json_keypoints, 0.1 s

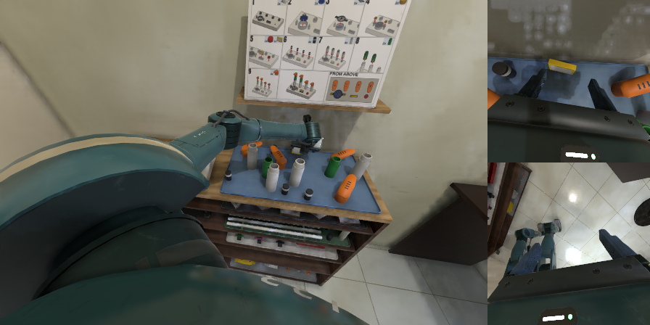R 283 -361 257, 0 0 -100, 0 -100 0, 110. L 694 362 70, 57 33 -75, 49 -87 0, 80. Base. Head 49 41. Camera 84 64 530, 49 57 -66, 76 -65 0
{"right": {"points": [282.6, -361.4, 377.1, 282.6, -296.3, 257.2, 282.5, -426.3, 257.1]}, "left": {"points": [625.3, 322.4, 160.7, 718.7, 318.2, 70.3, 669.1, 405.2, 70.5]}, "base": [0.0, 0.0, 0.000], "head": [0.862, 0.720]}

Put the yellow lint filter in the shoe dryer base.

{"right": {"points": [282.3, -361.5, 377.0, 282.3, -296.5, 257.1, 282.2, -426.5, 257.0]}, "left": {"points": [629.2, 345.2, 158.5, 719.3, 336.5, 65.1, 672.2, 424.8, 65.1]}, "base": [0.1, 0.0, 0.000], "head": [0.860, 0.720]}
